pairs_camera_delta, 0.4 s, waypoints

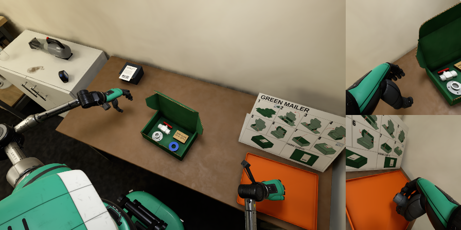R 419 318 844, 25 43 86, 96 -24 -16, 25, tips 16 24 124, 23 64 125, 4 65 125, -13 60 121, -27 63 109. L -244 -55 1001, 31 47 83, -52 81 -26, 63, tips 15 -8 124, 21 -86 125, 4 -86 125, -13 -86 122, -27 -88 109. Base. Camera 1027, -7 -48 -87

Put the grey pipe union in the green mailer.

R: position x=-135 y=-55 z=+29 rotation rx=-6.4 ry=-17.4 rz=-22.8 grip=-15 thumb thumb_x=+2 thumb_y=+36 thumb_z=-15 index index_x=-3 index_y=-22 index_z=-9 middle middle_x=+1 middle_y=-14 middle_z=-6 ring ring_x=+0 ring_y=-3 ring_z=-1 | L: position x=+0 y=+0 z=+0 grip=+1 thumb thumb_x=+0 thumb_y=-1 thumb_z=+0 index index_x=+0 index_y=+0 index_z=+0 middle middle_x=+0 middle_y=+0 middle_z=+0 ring ring_x=+0 ring_y=+0 ring_z=+0 little little_x=+0 little_y=+1 little_z=+0 | base forward=+0 left=+0 turn_left=+0.0
